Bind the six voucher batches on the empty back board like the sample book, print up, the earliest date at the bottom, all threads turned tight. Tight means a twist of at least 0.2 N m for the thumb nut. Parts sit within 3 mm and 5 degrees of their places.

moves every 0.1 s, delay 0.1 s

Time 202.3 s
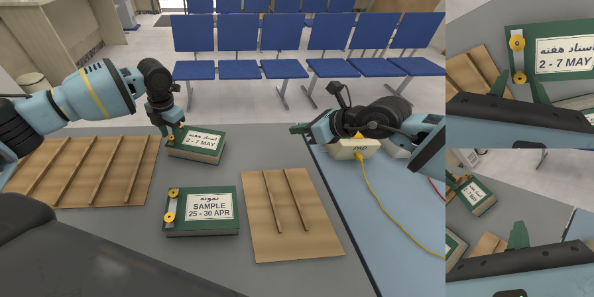C548 R548591352451566556575500566000e616547255 L456609361500600500594500465046e397555312 E518548

L500501499501446500500
L500501500501447500500e498500499
L500500500500446500500
L500499500500445500500
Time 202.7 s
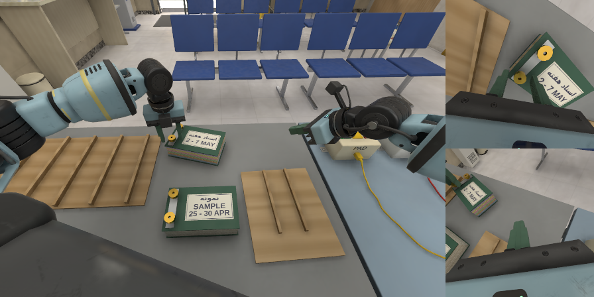C548 R548591351451567556575500566000e615547255 L456608360500600500590500543046e397556312 E518548

L500500500500446500500
L500500500501446500500
L500500500501446500500e500501500
L500501500500446500500
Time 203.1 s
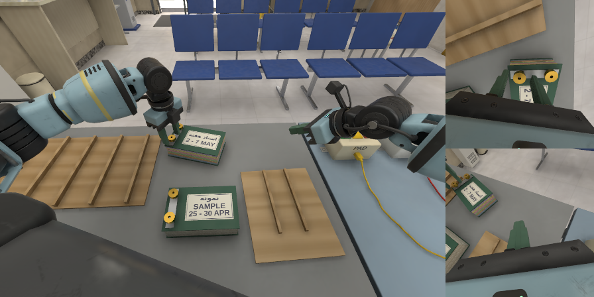C548 R548591351451567556575500566000e615547255 L456608360500600500531500595046e397558311 E518548

L500500500500445500500
L500500499500449501500
L500499500501469501500
L501500500501489500500
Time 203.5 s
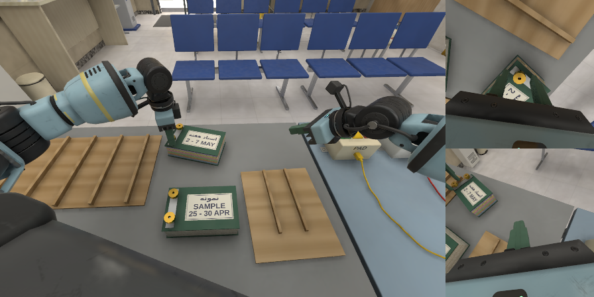C548 R548591351451567556575500566000e615547255 L456608360500600500465500594046e397559311 E518548

hold
L500500500500500500475
hold
hold
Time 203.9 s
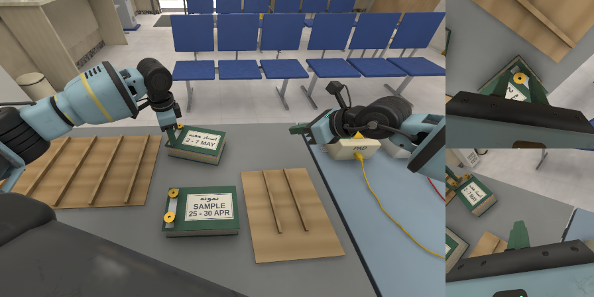C548 R548591351451567556575500566000e615547255 L456608360500600500463500593026e397559311 E518548

hold
L500500500500504500500
L500500500500522500495e500496501
L500501500499541500500
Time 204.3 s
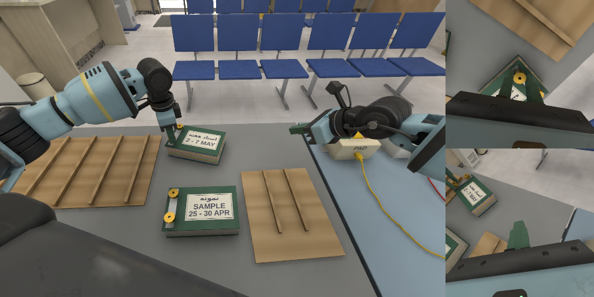C548 R548591351451567556575500566000e615547255 L456608360500600500476500597025e397559311 E518548

L500501500499550500500
L500500500499552500500
L500500500499553500500e499495501
L500500500499553500500
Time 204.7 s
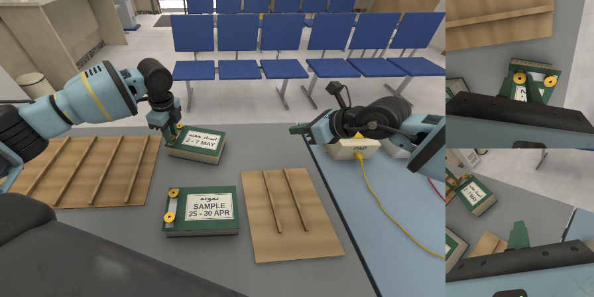C548 R548591351451567556575500566000e615547255 L456608360500600500550500587025e397557311 E518548

L500500500499553500500
L500500500499552500500
L500500500499553500500e501496501
L500500500499553500500
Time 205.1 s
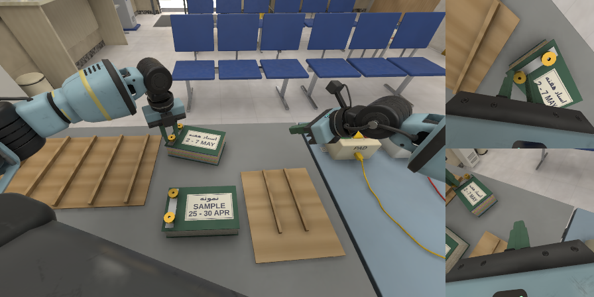C548 R548591351451567556575500566000e616547255 L457608360500600500597500525025e397556312 E518548

L500500500499552500500
L500500500499552500500e500496501
L500500500500553500500
L500500500500553500500
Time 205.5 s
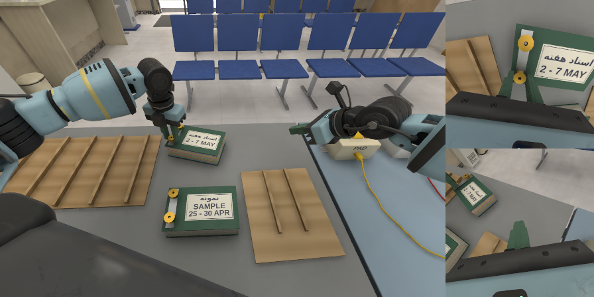C548 R548591351451567556575500566000e615547255 L456608360500600500586500450025e396555312 E518548

L500500500499553500500
L500500500499553500500e500496500
L500500500500553500500
L500500500500553500500
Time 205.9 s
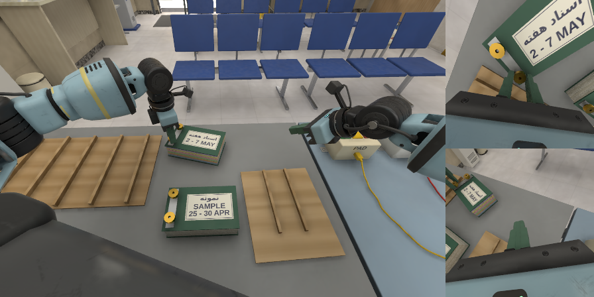C548 R548591352451566556575500566000e615547255 L457609360500600500525500403025e396554312 E518548

L500500500499552500500
L500500500499553500500e500496501
L500500500499552500500
L500500500499552500500
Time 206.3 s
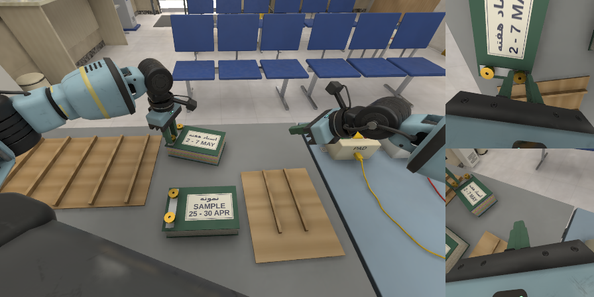C548 R548591351451567556575500566000e615547255 L457609360500600500449500414025e396553312 E518548

L500500500499553500500
L500500500499553500500
L500500500499552500500e499495500
L500500500499553500500
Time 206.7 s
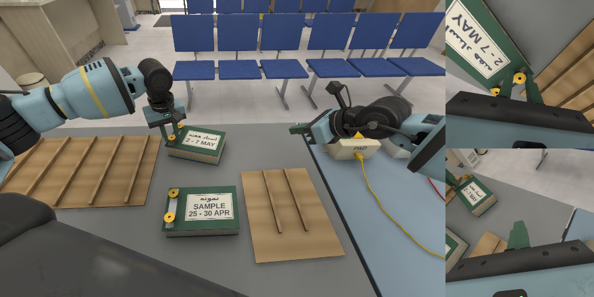C548 R548591351451567556575500566000e615547255 L457609360500600500403500475025e396552312 E518548

L500500500499553500500
L500500500500553500500
L500500500500552500500
L500500500499549500500e500497500
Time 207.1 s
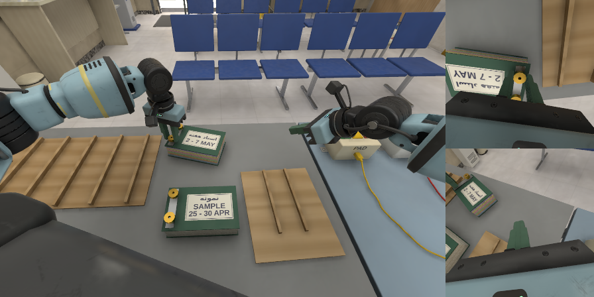C548 R548591351451567556575500566000e615547255 L456609360500600500414500551025e396552312 E518548

L500500500499531500500
hold
hold
hold
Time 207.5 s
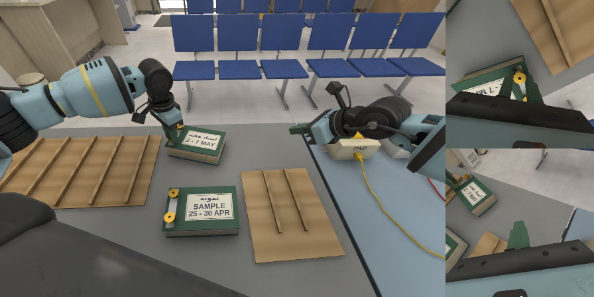C548 R548591352451567556575500566000e615547255 L456609360500600500431500573025e396551312 E518548

L500500500500488499521
L500500500500475500500
L500500500500462500500
L500500500501452500500e501500501
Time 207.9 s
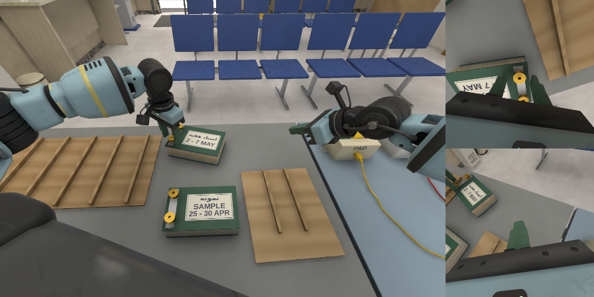C548 R548591352451567556575500566000e615547255 L457609360500600500411500546046e396552312 E518548

L500500500501446500500
L500500500501445500500
L500500500500446500500
L500500501500446500500e501500501
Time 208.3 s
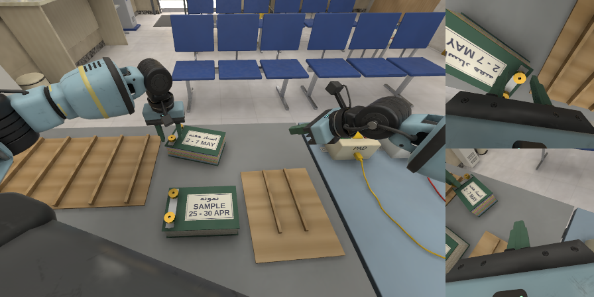C548 R548591352451567556575500566000e615547255 L456609360500600500405500468046e396553312 E518548

L500500500500445500500
L500500500500446500500
L500500500500446501500
L500501500500445501500e501500500
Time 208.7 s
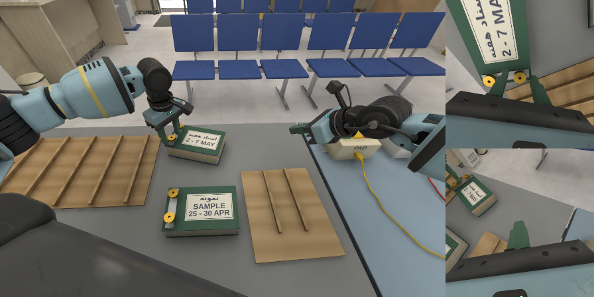C548 R548591351451567556575500566000e616546255 L456608360500600500459500409046e396554312 E518548

L500500500501446500500
L499499500501446500500
L499501499500446500500
L500500500500446500500e500500500
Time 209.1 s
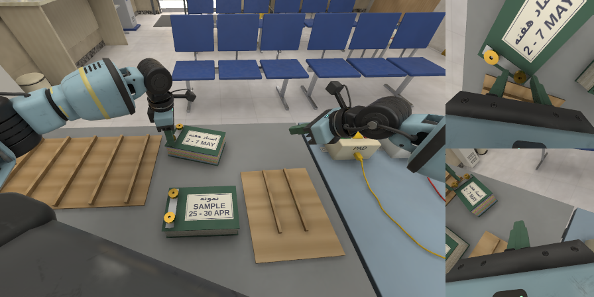C548 R548591352451567556575500566000e615547255 L456609360500600500538500407046e396555312 E518548

L501500500500446500500
L500500500500446500500
L500501500500445501500
L500500500501445501500
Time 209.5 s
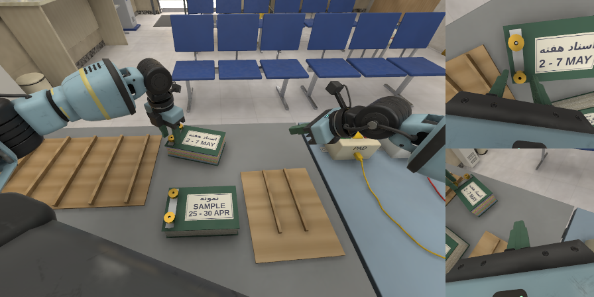C548 R548591351451567556575500566000e616547255 L456609360500600500593500463046e397556312 E518548

L500499500501445500500e500500500
L500500500500446500500
L500500500500446500500
L500501500501446500500
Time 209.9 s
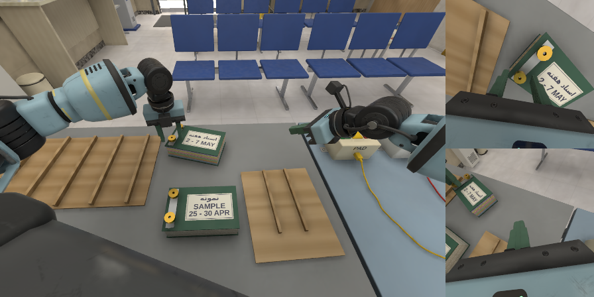C548 R548591352451567556575500566000e615547255 L456609360500600499590500543046e397557312 E518548

L500500500501446500500e499501500
L500500500500446500500
L500500500500445500500
L500499500501446500500
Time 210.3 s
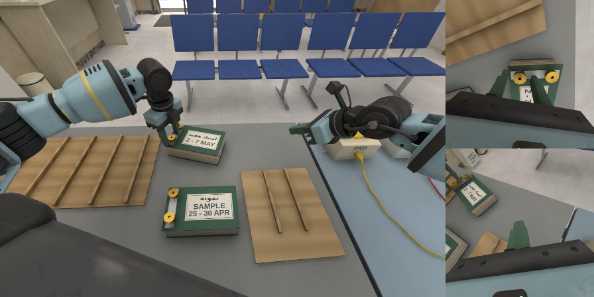C548 R548591351451567556575500566000e615546255 L456608360500600500531500595046e397558311 E518548

L500500500501446501500e500501499
L500500500500449500500
L501500500500468500500
L500501500500489500500
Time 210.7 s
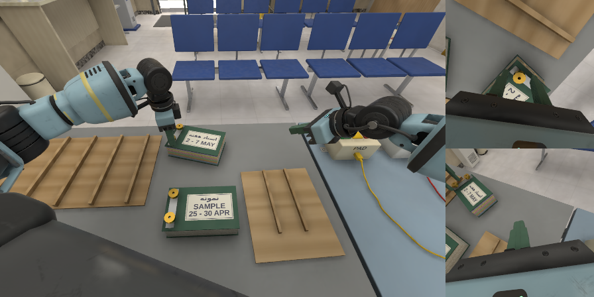C548 R548591352451567556575500566000e615547255 L456609360500600500465500594046e397559311 E518548

hold
L500500500500500500475
hold
hold
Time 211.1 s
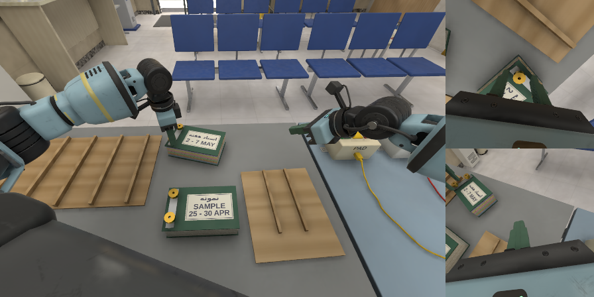C548 R548591352451567556575500566000e615547255 L456609360500600500463500593038e397559311 E518548

hold
L500500500500504500500
L500500500500522500500
L500500500500541500497
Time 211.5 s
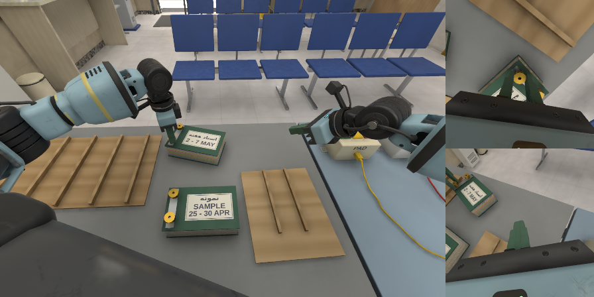C548 R548591352451567556575500566000e615547255 L456609360500600500477500597024e397559311 E518548

L500500500500550500500e499495501
L500500500499553500500
L500500500499553500500
L500500500499553500500
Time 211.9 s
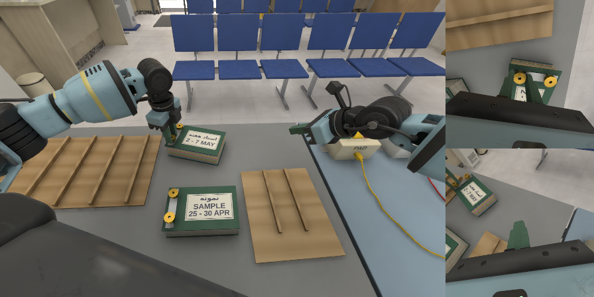C548 R548591351451567556575500566000e615547255 L456609360500600500550500586024e397557311 E518548

L500500500500553500500e499495500
L500500500499553500500
L500500500499552500500
L500500500499552500500
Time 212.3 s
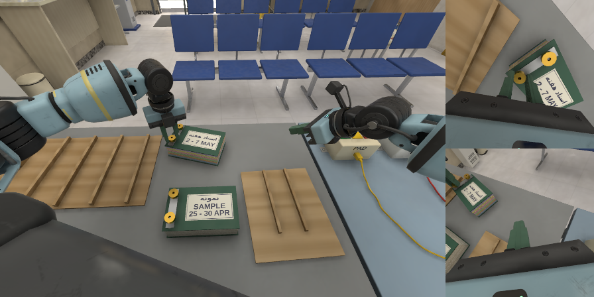C548 R548591352451567556575500566000e615547255 L456609361500600500597500525024e397556312 E518548

L500500500499553500500
L500500500499553499500e499495501
L500500500500553499500
L500500500500553500500
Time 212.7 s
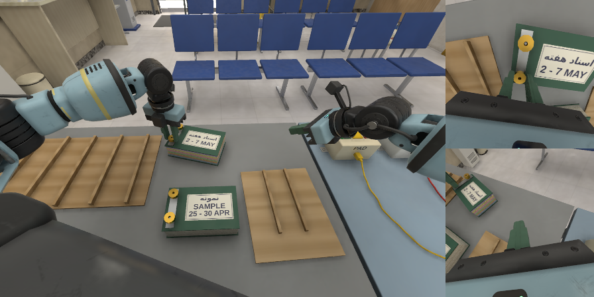C548 R548591351451567556575500566000e615547255 L456609360500600500586500449024e396555312 E518548

L500500500499553500500
L500500500499552500500
L500500500500552500500e499495500
L500500500500553500500
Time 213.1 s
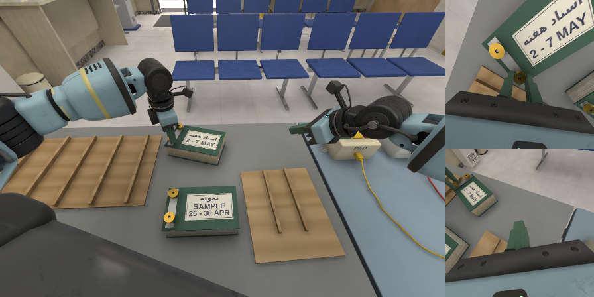C548 R548591351451567556575500566000e615547255 L456609360500600500534500406024e397555312 E518548

L500500500499553500500
L500500500499553500500
L500500500500553500500
L500500500500552500500e499496500
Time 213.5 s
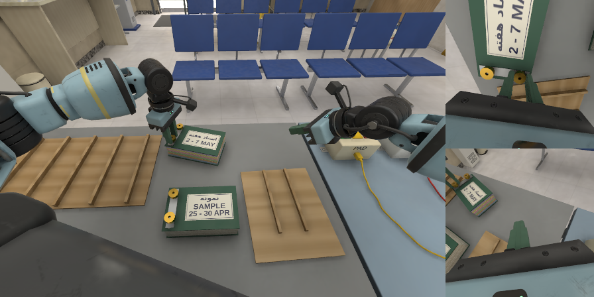C548 R548591352451567556575500566000e615547255 L457609360500600500457500410024e397554312 E518548

L500500500499552500500
L500500500499553500500
L500500500499553500500
L500500500500553500500e499496500
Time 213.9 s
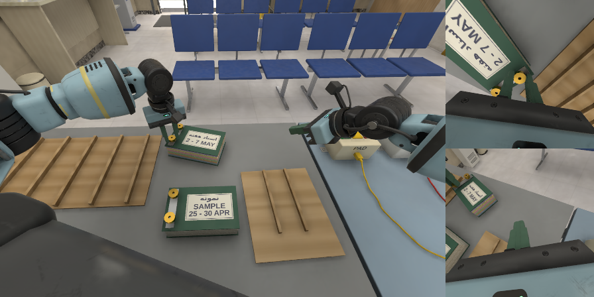C548 R548591352451567556575500566000e615547255 L457609360500600500403500476024e396553312 E518548

L500500500500552500500
L500500500499552500500
L500500500499552500500
L500500500499549500500
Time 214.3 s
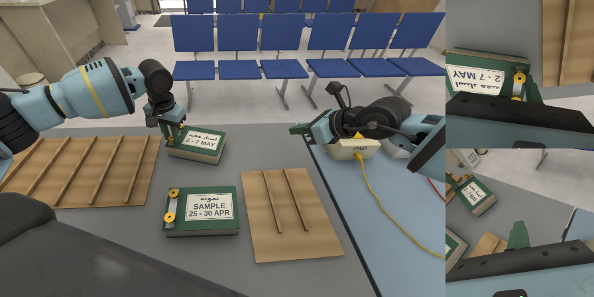C548 R548591352451567556575500566000e615547255 L456609360500600500414500551024e396552312 E518548

L500500500500532499500
hold
hold
hold
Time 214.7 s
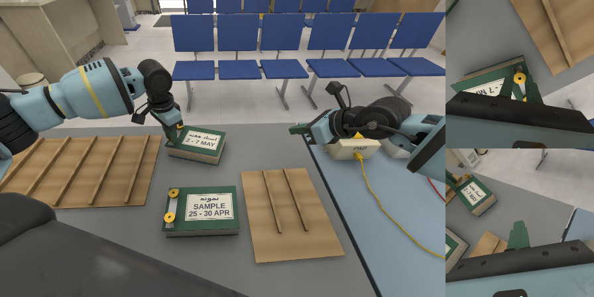C548 R548591352451567556575500566000e615547255 L456609360500600501431500573024e396552312 E518548

R491502500 L500500500499488500522e502496502
R479504500 L500500500500475500500
R462508500 L500500500500461500500
R449510500 L499500500500451500500
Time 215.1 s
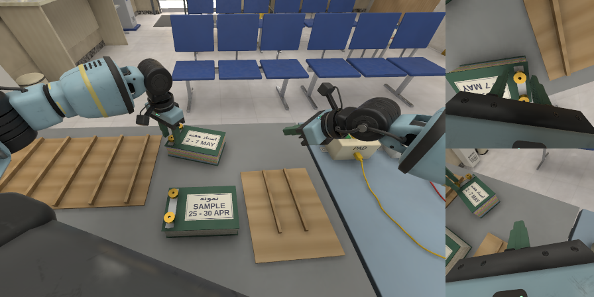C548 R539593352451567556575500566000e612547259 L456609360500600500411500546046e396552312 E518548

R440513500e469501526 L500500500500447500500
R438513500e464504527 L500500500500446500500
R437513500500501500500e461509526 L500500500501445501500
R438515499e459513523 L500501500500446501500e500501500
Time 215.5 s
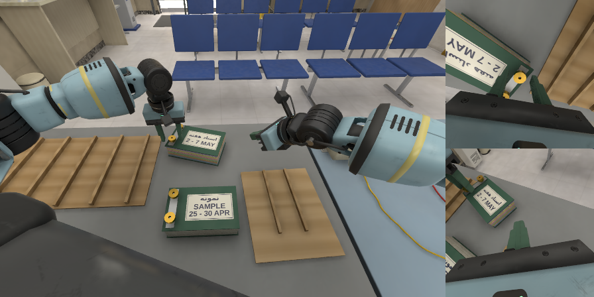C548 R513599351451567556575500566000e597549270 L456609360500600500405500468046e396553312 E518548

R439513499e456514521 L500500500500446500500
R444512500e458513516 L500499500501446500500
R457514499e465513511 L500501500501445501500
R473514499e477512506 L500500500500445500500
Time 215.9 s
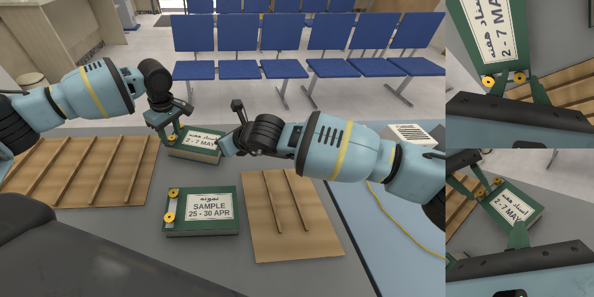C548 R489605351451567556576500565000e580555277 L457609360500600500458500409046e397553312 E518548

R488514500e488510502 L500500500500445500500
R497513500e495508500 L500500500500446500500
R500508500 L501499500501446500500
R500507500 L500500499500445500500
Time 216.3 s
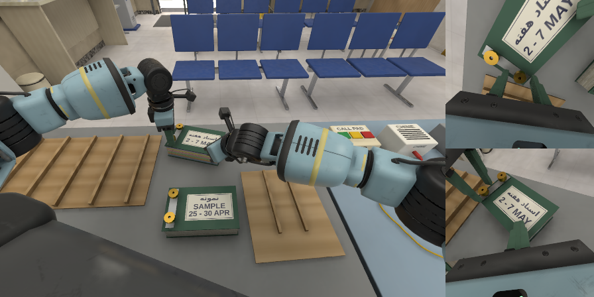C548 R486609351451567557576500565000e576558278 L456609360500600500538500408046e396554312 E518548

R501506500 L500500500500446500500e500501500
L500501501500446501500
L500500501500446500500
R501506500 L500501500501445500500
